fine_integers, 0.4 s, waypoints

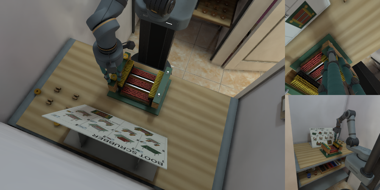R 553 -21 151, -1 0 -100, 7 -100 0, 36. Base. Camera 887 208 838, -40 -11 -91, -37 93 5
55322,-2074,15111,31383,1079,-147,3552,0,0,0

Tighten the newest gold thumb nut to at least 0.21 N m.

55282,-2044,15121,28298,13634,-229,3554,3,-5,0
